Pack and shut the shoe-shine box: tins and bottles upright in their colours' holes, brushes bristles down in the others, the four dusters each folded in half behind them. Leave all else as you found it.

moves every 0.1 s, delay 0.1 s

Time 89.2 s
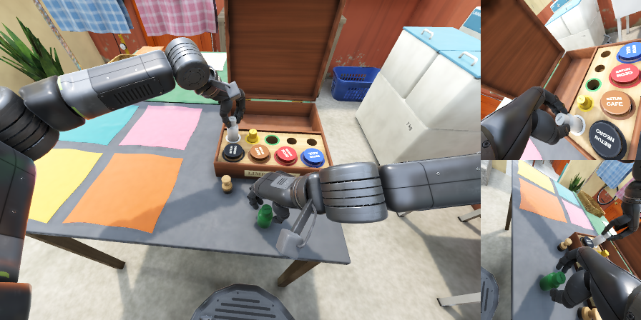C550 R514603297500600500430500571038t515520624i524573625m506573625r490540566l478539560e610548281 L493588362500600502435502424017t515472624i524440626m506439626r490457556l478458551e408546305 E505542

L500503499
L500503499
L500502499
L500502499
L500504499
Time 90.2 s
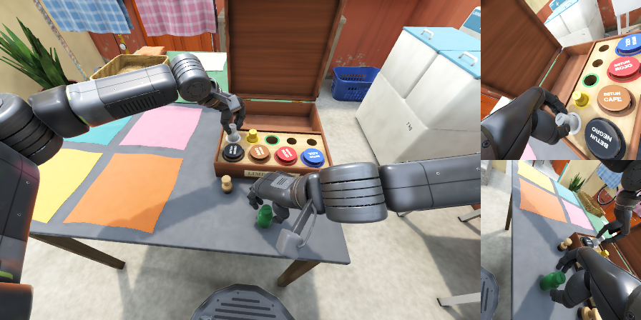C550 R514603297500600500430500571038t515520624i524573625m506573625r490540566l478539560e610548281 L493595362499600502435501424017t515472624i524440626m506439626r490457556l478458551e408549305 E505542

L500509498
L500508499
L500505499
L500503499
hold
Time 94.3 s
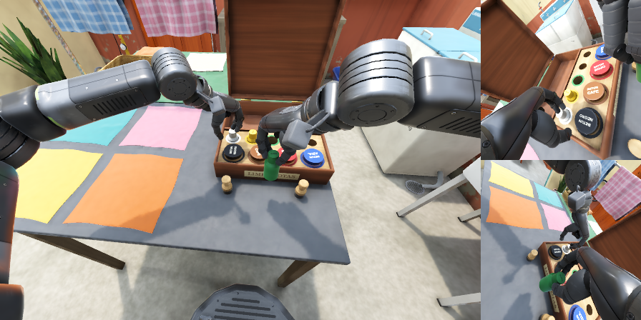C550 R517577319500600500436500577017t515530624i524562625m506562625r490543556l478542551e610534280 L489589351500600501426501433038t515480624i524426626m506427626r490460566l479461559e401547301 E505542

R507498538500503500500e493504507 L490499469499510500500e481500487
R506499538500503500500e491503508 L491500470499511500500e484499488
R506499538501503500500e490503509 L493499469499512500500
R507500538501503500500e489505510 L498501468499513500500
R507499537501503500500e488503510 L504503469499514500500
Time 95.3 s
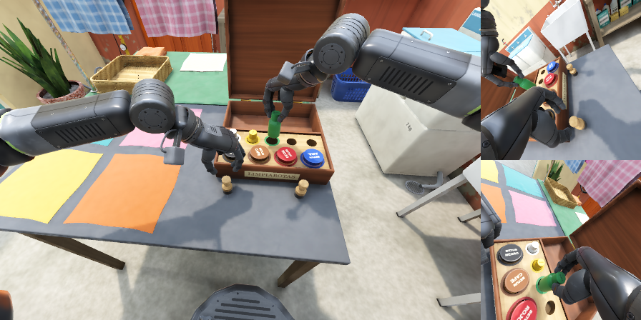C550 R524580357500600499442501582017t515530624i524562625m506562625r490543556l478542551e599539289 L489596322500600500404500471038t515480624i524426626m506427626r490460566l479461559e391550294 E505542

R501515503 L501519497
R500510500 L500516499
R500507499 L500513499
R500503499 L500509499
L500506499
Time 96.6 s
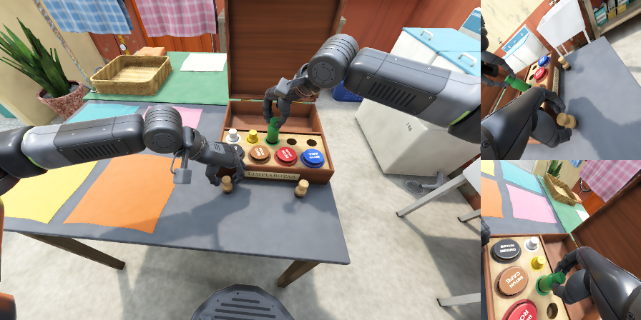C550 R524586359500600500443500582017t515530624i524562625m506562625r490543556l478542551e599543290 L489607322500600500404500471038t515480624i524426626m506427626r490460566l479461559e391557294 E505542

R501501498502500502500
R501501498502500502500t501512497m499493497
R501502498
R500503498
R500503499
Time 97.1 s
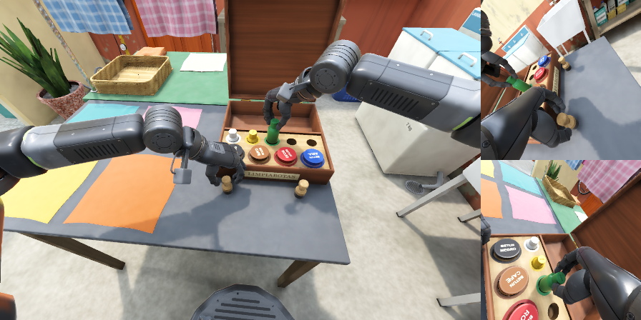C550 R524588359498600502443497582017t515530624i524562625m506562625r490543556l478542551e601544289 L489607322500600500404500472038t515480624i524426626m506427626r490460566l479461559e391557294 E505542

R500503499
R500503499
R500503499
R500502499
R500502499
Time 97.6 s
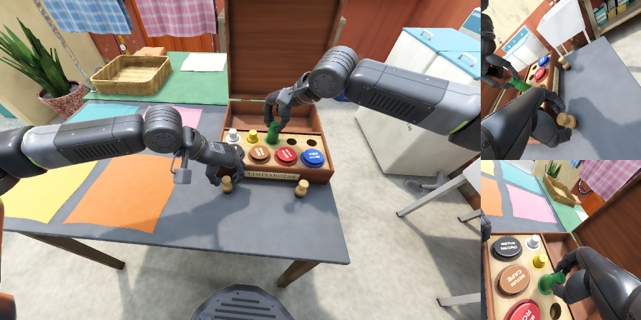C550 R524590359498600502443497582017t515529624i524562625m505562625r490543556l478542551e601545289 L489607322500600500404500472038t515480624i524426626m506427626r490460566l479461559e391557294 E505542

R500504499
R501506499
R501507499
R500508499
R500509499
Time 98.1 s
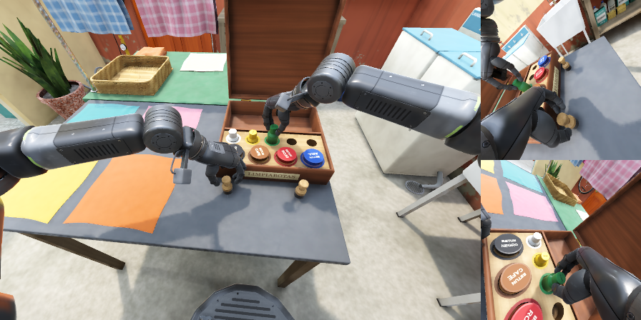C550 R525593359498600502443497582017t515529624i524562625m505562625r490543556l478542551e601547289 L489607322500600500404500472038t515480624i524426626m506427626r490460566l479461559e391557294 E505542

R500509499e500502500
R500508499
R500506499
R500505498
R500502499
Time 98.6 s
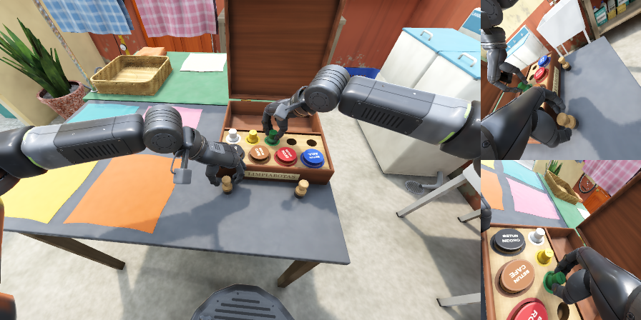C550 R524599359498600502443497582017t515529624i524562625m505562625r490543556l478542551e601549289 L489607322500600500404500472038t515480624i524426626m506427626r490460566l479461559e391557294 E505542

hold
R500499499
hold
hold
Rt500506499i499496499m500497499 Lt500495500i500506500m500506500
Rt499500500i500499500m500499500
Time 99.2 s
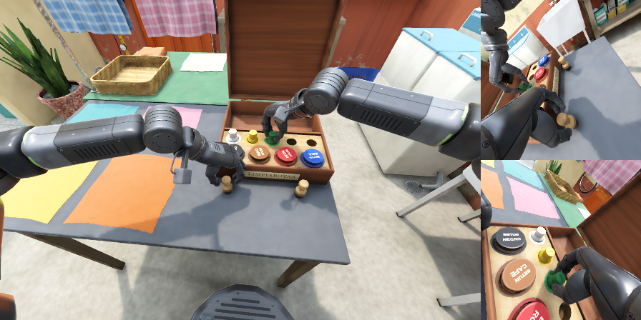C550 R524600359498600502443497582017t515529624i524562625m505562625r490543556l478542551e601549289 L489607322500600500404500472038t515480624i524426626m506427626r490460566l479461559e391557294 E505542

Rt500499500i500501500m500501500 Lt500495500i500506500m500506500
Rt500499500i500502500m500502500 Lt500496500i500506500m500506500
Rt500498500i500503500m500503500 Lt500496500i500506500m500506500
Rt500498500i500503500m500503500 Lt500496500i500506500m500506500
Rt500492500i500509500m500509500r500498504l500499503 Lt499500500i500507500m500501499
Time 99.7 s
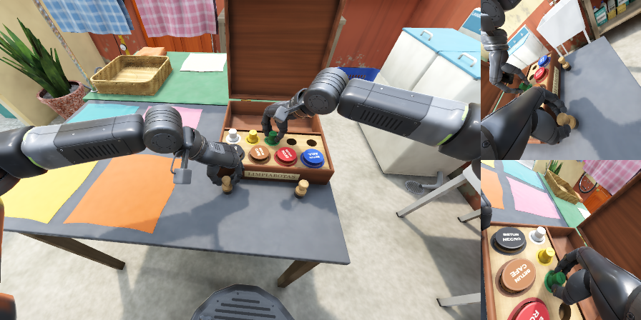C550 R524600359498600502443497582022t515527624i524564626m505564625r490543556l478542551e601549289 L489607322500600500404500472022t515473625i524436626m506436626r490460566l479461559e391557294 E505542

Rt500494500r500499504 Lt500498500i500502500m500503499
Rm501506500r500498507l501498506 Lt500493498i499502498m500504498r500500499
Rr500500504 Lt501489497i499502498m500505498r500500497l500500497
Rr500500503l500500503
Rr500500502l500500502 Li499504499m500506498r500500497
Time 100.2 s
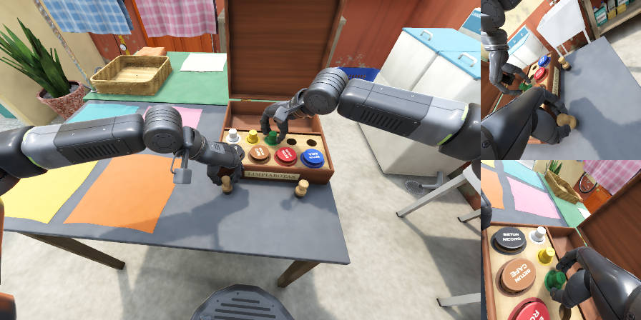C550 R524600359498600502443497582037t515521624i524573626m506573625r490541562l478539557e601549289 L489607322500600500404500472019t515473624i524439625m506437626r490460565l479461559e391557294 E505542

Rr500500502 Li499505499r500500497l501499498
Ll501499498
Rr500500501l501500501 Lr500500497l501499498
Rr500499501 Lr500500497l500500498
hold
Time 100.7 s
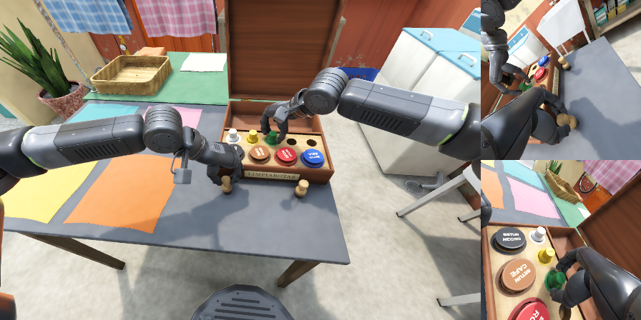C550 R524600359498600502443497582038t515520624i524573626m506573625r490541565l479539559e601549289 L489607322500600500404500472019t515472624i524439625m507438626r490460560l479460554e391557294 E505542

R500498499r500499501 L500498499r500499498l500500498
R500495499 L500495499
R500492499 L500492499
R500488499 L500490499r499499499l500499499
R501484498 L500487499500499500500
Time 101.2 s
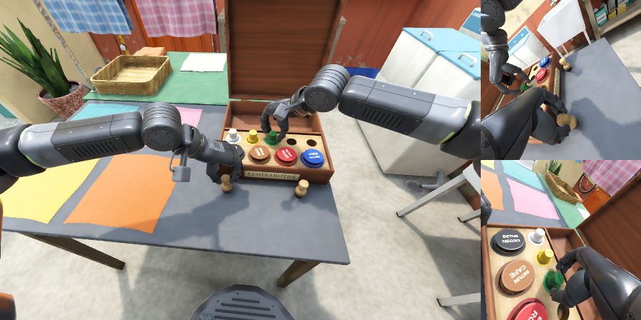C550 R524597359498600502443497582038t515520624i524573626m506573625r490540566l479539559e601549289 L489605322500600500404500472019t515473624i524439625m507438626r490459558l479460552e391556294 E505542

R502480497 L500483499
R505481492500498500500 L501480499r500498499
R510484486500495500500 L501477499500499501500
R516490479500493500500 L501474499e502485502
R520495473500492500500e523498481 L500471500500499500500
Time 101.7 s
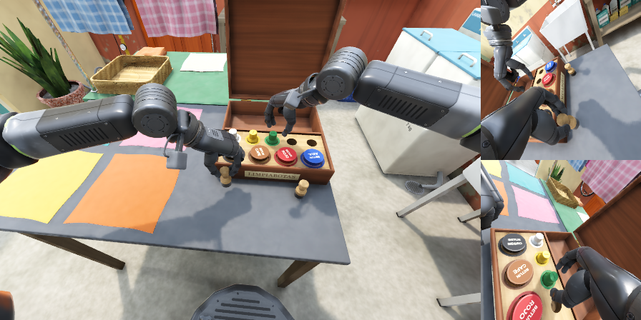C550 R527589355498600502439497579038t515520624i524573626m506573625r490540566l479539559e604545287 L489595322500600500405500470019t515473624i524439625m507438626r490457556l478459551e391552294 E505542

R523499469499491499500 L502469501
R523500469499490499500 L505468502500499500500
R523501469499490499500 L511475507500497500500
R523500469499491499500 L520485513500495500500
R521501469499490499500 L525493517501495500500
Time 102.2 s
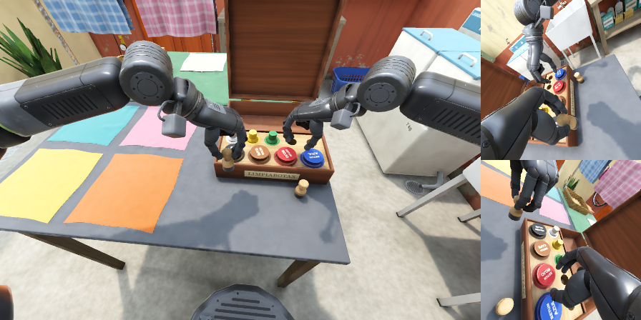C550 R539589339499600502426499568038t515520624i524573626m506573625r490540566l479539559e617546275 L492580324500600499406500466019t515473624i524439625m507438626r490457556l478459551e394544296 E505542

R519502469499488499500 L527497518501495500500
R512502471499487500500 L526499518500495500500
R502502474499486500500 L526499518500495500500e528494514
R494504479499485500500 L526499518501495500500e527493512
R489506482499484500500 L526499518501495500500
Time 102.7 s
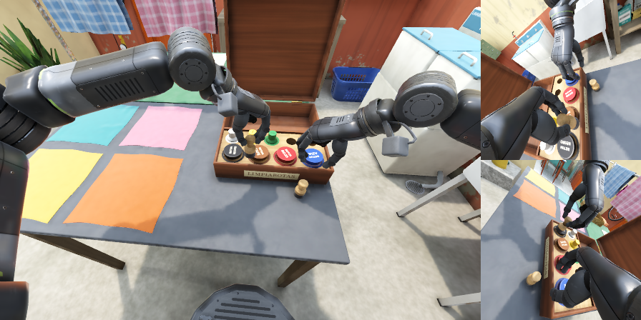C550 R545590323500600501413500548038t515520624i524573626m506573625r490540566l479539559e625549263 L507579335500600499409499458019t515473624i524439625m507438626r490457556l478459551e408541305 E505542

R490510486500487500500e498502503 L526499518500495500500
R492517490500492500500 L526499518501495499500t501489498
R494521493500496500500 L526499518501495499500t501490498i500504499
R497522496 L526499517501495500500t501489498
R499519499 L526499517501495500500t500490498
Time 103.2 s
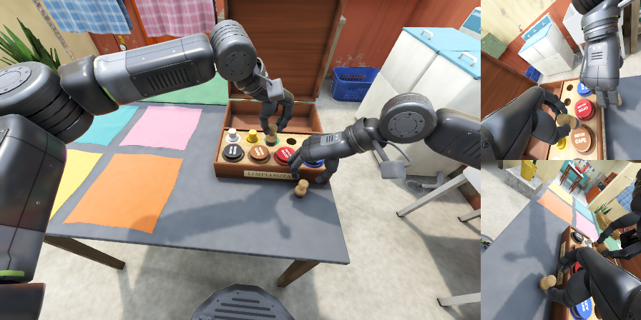C550 R541599318500600500406500533038t515520624i524573626m506573625r490540566l479539559e625552263 L522579345500600499414499450019t516472624i524439626m507438626r490457556l478459551e424540310 E505542

R499516499 L526499518501495500500i499504499
R499512499 L525499517500495500500m499506498
R499508499 L524499517500495499500t501489497i499505499
R499504500 L521503514501496499500e528499501
L515509511501497500500t501488497i499505498
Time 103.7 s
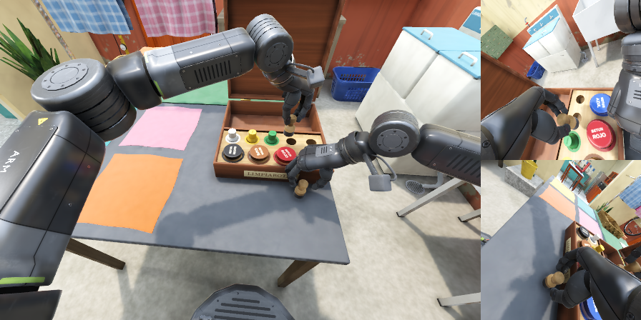C550 R541606318500600500406500533038t515520624i524573626m506573625r490540566l479539559e625555263 L536580355500600499419499442019t516472624i524439626m506437626r490457556l478459551e442540312 E505542

L509513507m500507497
L504515503t500491498i499504499m500506498
L501514500i499504499
L500511499
L499508499
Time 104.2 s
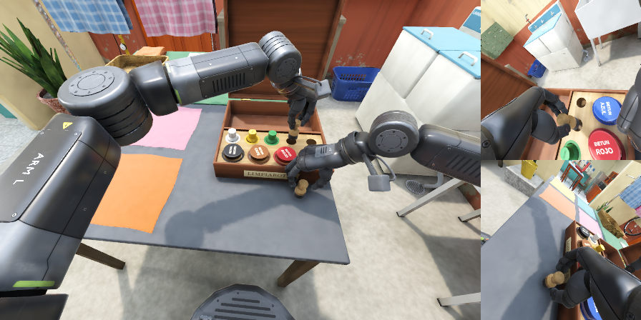C550 R541606318500600500406500533038t515520624i524573626m506573625r490540566l479539559e625556263 L540587357499600500420499440019t516472624i524439626m506437626r490457556l478459551e448542313 E505542

L499505499
hold
L499500499
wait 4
R498499499
hold
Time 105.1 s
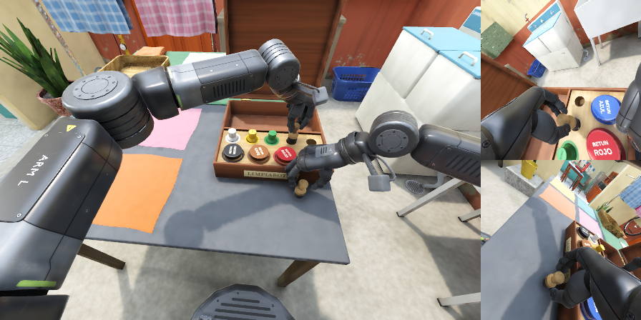C550 R541606318500600500406500533038t515520624i524573626m506573625r490540566l479539559e625556263 L540590357499600500420499440019t516472625i524439626m506437626r490457556l478459551e448544313 E505542

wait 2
L499499499
L499500499
L498501499
L498502500
L498503500
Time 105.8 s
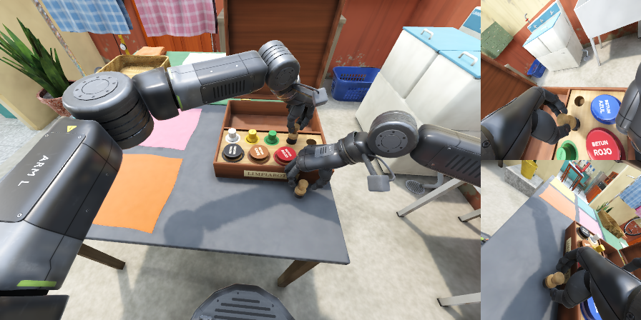C550 R541606318500600500406500533038t515520624i524573626m506573625r490540566l479539559e625556264 L540590357499600500420499440019t516472625i524439626m506437626r490457556l478459551e448544313 E505542

L499503499
L499502499
L499502499
L499503499
L499503499
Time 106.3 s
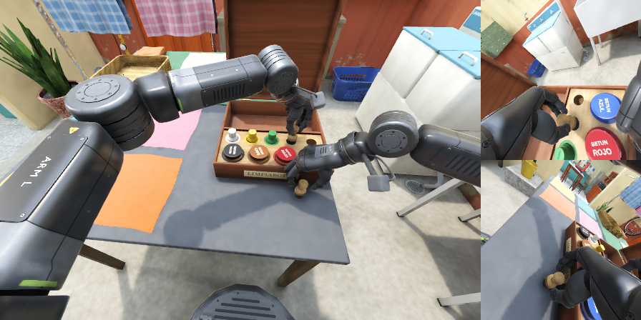C550 R541606318500600500406500533038t515520624i524573626m506573625r490540566l479539559e625556264 L540592358499600500420499440019t516472625i524439626m506437626r490457556l478459551e448546313 E505542

L499502499
L499502499
L499504499
L499506499
L499507499
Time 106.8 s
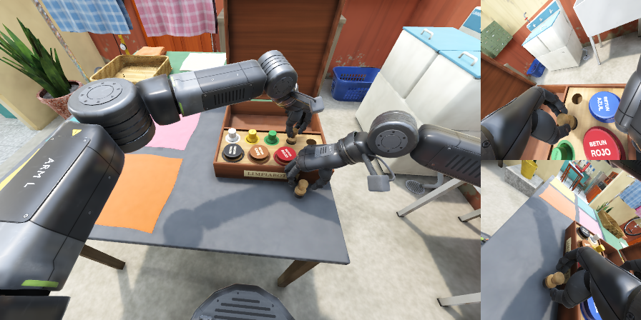C550 R541606318500600500406500533038t515520624i524573626m506573625r490540566l479539559e625556264 L540595358499600500420499440019t516472625i524439626m506437626r490457556l478459551e448547313 E505542

L499506499
L499504499
L499502499
L498502499
R499499499 Lt499489497i499505498
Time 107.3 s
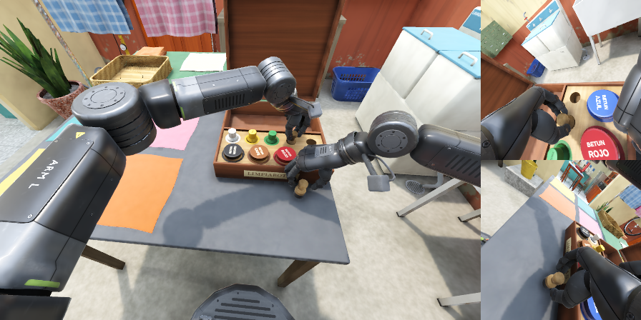C550 R541606318500600500406500533038t515520624i524573626m506573625r490540566l479539559e625556264 L540598358500600500420500440019t516472625i524439626m506438626r490457556l478459551e448549313 E505542

Lt499488497m500506498
Lt500487496i499506498m500507497
Rt500503500i500496500m500497500 Lt500491498i499504499m500505498
Rt500505500i500494500m500495500 Lt500497500i500501500m500502500
Rt500505500i500494500m500495500 Lt500501500i500499500m500499500
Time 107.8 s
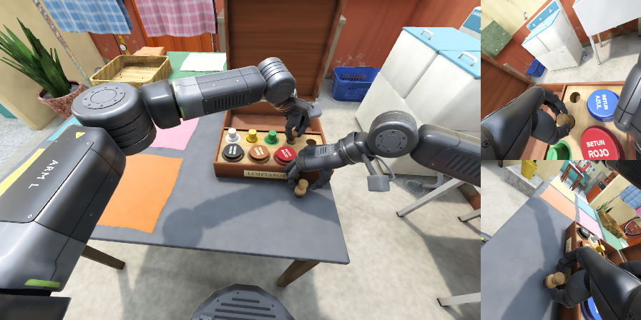C550 R541606318500600500406500533034t515522624i524571626m506572625r490540566l479539559e625556264 L540598358500600500420500440019t515472624i524439625m506438626r490457556l478459551e448549313 E505542

Rt500505500i500494500m500495500 Lt500501500i500499500m500499500
Rt500504500i500494500m500495500 Lt500502500i500498500m500498500
Rt500504500i500494500m500495500 Lt500502500i500497500m500497500
Rt500504500i499494500m500495500 Lt500505500i500493500m500493500r500501501l500501501
Rt500499500i499499500m500495500 Lt500507500i500490500m500491500r500500503l500501504
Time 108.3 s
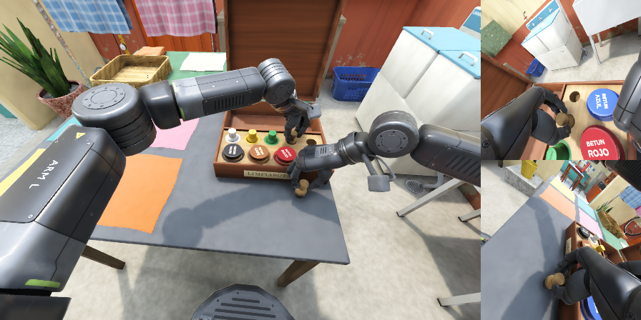C550 R541606318500600500406500533021t515527625i524563626m506564626r490540566l479539559e625556263 L540598357499600500420499440025t515475625i524436625m506434626r490457556l478459551e447549313 E505542

Rt500504499i499497499m500499499 Lt500504500r500501504l500501503
Rt501509498i499495498m500498498r500500499l500500499 Li499495500m500497499r500501503l501501506
Rt501513497i499494498m500497498r500500497l500500497 Lr500503504
Rl501500497 Lr500502504l501501504
Ri499494498m500496499r500500497 Lr500502503
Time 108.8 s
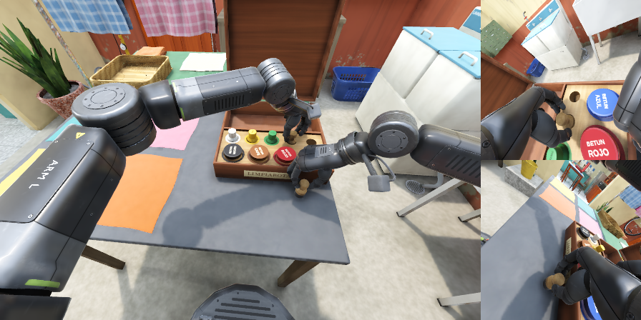C550 R541606318500600500406500533019t515528624i524561626m506563625r490540564l479539557e625556263 L540598358499600500420499440038t515480625i524427625m506427625r490460562l479461558e447549313 E505542

Ri499493498r500500497l501501498 Lr500500502
Rt501512497m499495498l500500498 Lr500500502
Rr500500497l500500498
Rr500501497l500500498 Lr500499501
Rl500501498
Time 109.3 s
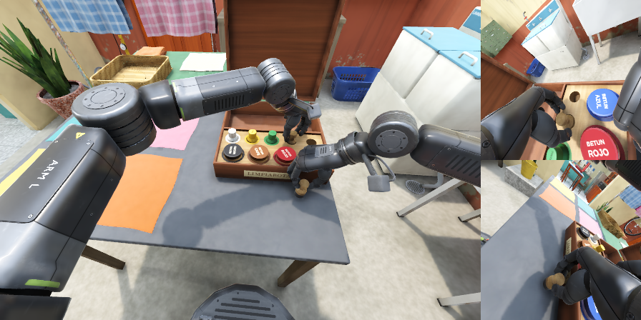C550 R541606318500600500406500533018t514528624i524561626m506563625r490540560l479540554e625556263 L540598358499600500420499440038t515480625i523427625m506427625r490460565l479461559e447549313 E505542

Rr500501498l500501498 L499496499
L499493499
Rr500501498l500501499 L499488499
L499483499e501489499
L498477499
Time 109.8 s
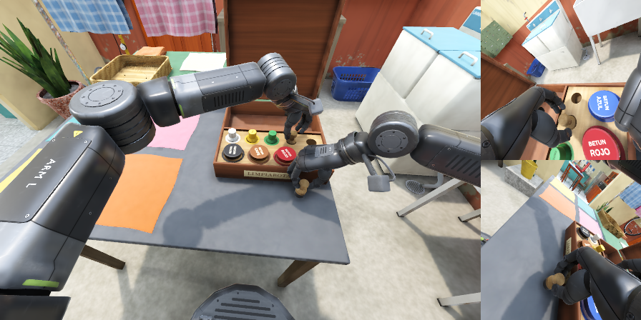C550 R541606318500600500406500533018t514528624i524561626m506563625r490541557l478541552e625556263 L540595357499600500420499440038t515480625i523427625m506427625r490460566l479461559e447548313 E505542

Rr499501499l500501499 L495474497
L487475494500498499500
L479480490500496499500
L469488487499494498500
R499498499 L461495483498491497500e456494495
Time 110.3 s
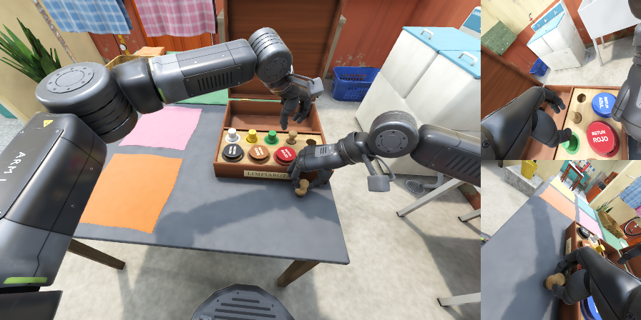C550 R541606318500600500406500533018t514528624i524561626m506563625r489542556l478542551e625556263 L533583355501600500422500437038t515480625i523427625m506427625r490460566l479461559e442541312 E505542

R499496499 L458499482498490497500e456495493
R499493499 L457500481498491497500e454499490
R499489499 L457501480498491497500e456501488
R499486500 L457500481498491497500e457500485
R499482500500501499500 L457500481498491498500
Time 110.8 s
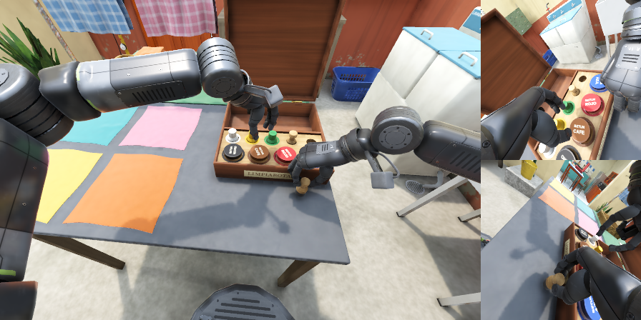C550 R541603318500600500406500533018t514528624i524561626m506563625r489542556l478542551e625555263 L511584345507600498435503424038t515480625i523427625m506427625r490460566l479461559e418539308 E505542

R499478499 L457500481498491498500
R499474499500501500500 L457500480498491497500
R500470499e500488500 L457500481498491497500
R500467500500501500500e499485501 L457501481498491498500
R500468502500502500500e498485502 L457500481498491498500
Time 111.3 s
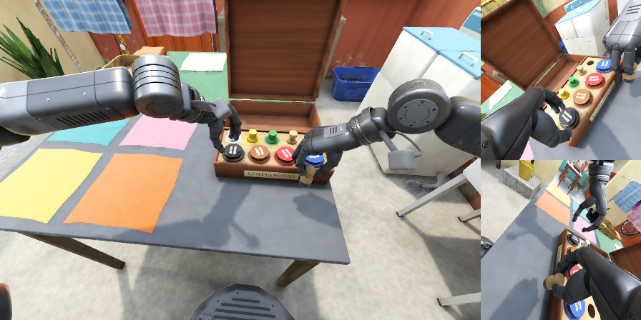C550 R541590318500600500406500535018t514528624i524561626m506563625r489542556l478542551e625550264 L488584335513599496449504414038t515480625i523427625m506427625r490460566l479461559e395541296 E505542

R503474510500506500500e497490504 L457500481498491497500
R506481518500510500500e496493505 L457500481498491497500
R510490525500512500500e496494505 L458501481498491498500
R511496529500514500500e495497507 L459500480498491498500
R512500531500515500500e495500508 L458501480498491498500
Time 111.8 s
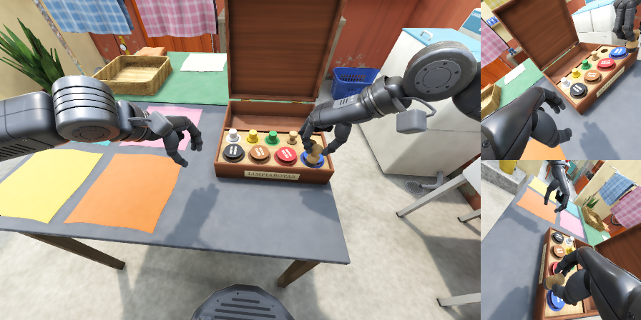C550 R545580327500600500413500549018t514528624i524561626m506563625r489542556l478542551e624545266 L466585325519598496465503406038t515480625i523427625m506427625r490460566l479461559e376545277 E505542

R512499531500514500500e494497508 L458500481498491497500
R512498531501514499500 L460500482498491497500
R512499531501514499500 L461500482498492498500
R512500530500514500500 L465500484498493498500
R512500529500514500500 L470500486499494498500
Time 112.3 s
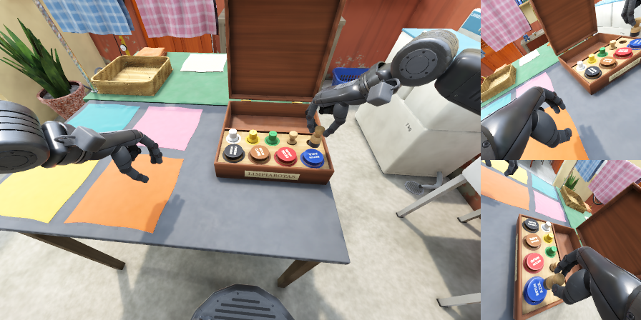C550 R551581345500600500429501570018t514528624i524561626m506563625r489542556l478542551e620544271 L444586316524597497481502402038t515480625i523427625m506427625r490460566l479461559e364550250 E505542

R510502524501513500500 L476500488499495499500
R508505518501511500500 L481499490499495499500
R505510512501506500500 L484499492499496499500
R503514508 L488499494
R502515504 L494499496500499500500
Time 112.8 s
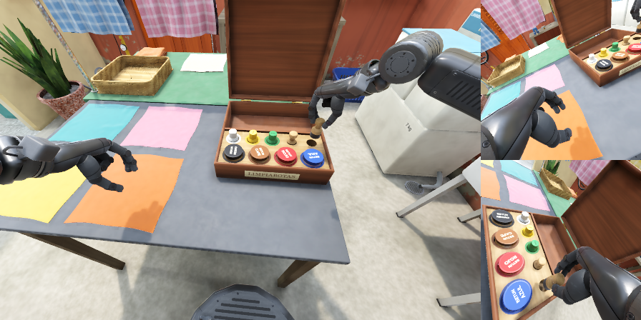C550 R555584356500600500443500582018t514528624i524561626m506563625r489542556l478542551e617544275 L432586311528596498490500401038t515480625i523427625m506427625r490460566l479461559e362553232 E505542

R501513501e500503501 L498499498
R501508499e501500499
R500504499
R500502499
hold
